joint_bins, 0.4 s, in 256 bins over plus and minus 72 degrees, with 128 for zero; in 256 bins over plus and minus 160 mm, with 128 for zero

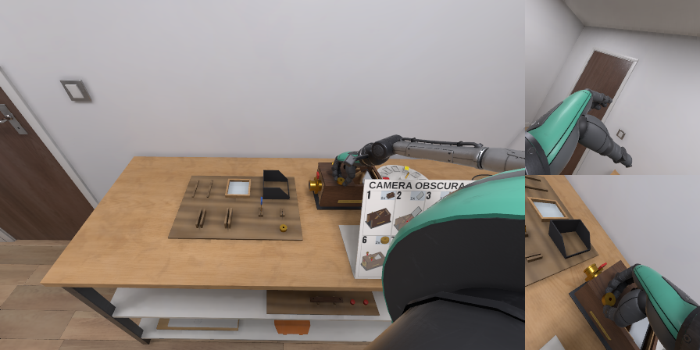R joints 2 84 -27 83 84 -28 4, 434 -564 146, -1 -1 -100, 99 -11 -1, 17, tips 14 28 124, 24 61 125, 6 60 124, -10 40 61, -21 40 55. L joints 21 43 54 115 82 -73 47, 381 460 681, 69 -71 -15, -69 -58 -44, 96, tips 15 12 123, 21 -106 124, 4 -106 125, -13 -107 122, -28 -104 102. Torso joints 421. Base. Head -30 41. Camera 76 -41 668, 65 -37 -66, -50 -87 0

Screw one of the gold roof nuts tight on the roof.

131 121 130 141 63 95 227 8 128 128 128 128 128 128 128 128 128 128 128 127 127 128 126 128 128 128 128 128 128 128 255 128 128 128 128 128 128 128 128 128 128 128 128 128 128 128 128 128 128 128 128 128
